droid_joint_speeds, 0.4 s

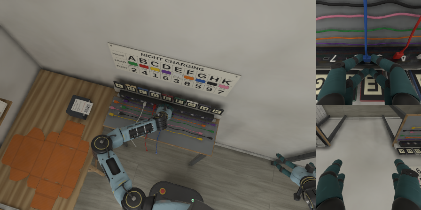R joints 26 76 22 132 -92 109 128, 391 -350 1229, 57 0 -82, 0 100 0, 112, tips 19 -66 131, 19 66 131, -19 66 131, -19 -66 131. L joints 73 55 -94 104 40 -54 -24, 587 233 916, 62 -1 -78, 2 100 1, 12, tips 19 11 130, 19 -17 132, -19 -5 131, -19 8 131. Torso joints 741. Base. Camera 150 156 2227, 32 9 -94, 27 -96 0

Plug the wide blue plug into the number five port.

[0.00, 0.00, -0.01, 0.00, 0.00, -0.01, 0.00, 0.00, 0.000, 0.000, 0.000, 0.000, 0.000, 0.000, 0.000, 0.000, 0.000, 0.000, 0.000, 0.000, 0.00, -0.02, 0.01, -0.04, 0.04, 0.01, -0.03, 1.00, 0.000, 0.000, 0.000, 0.000, 0.000, 0.000, 0.000, 0.000, 0.000, 0.000, 0.000, 0.000, 0.000, 0.000, 0.000, 0.000]
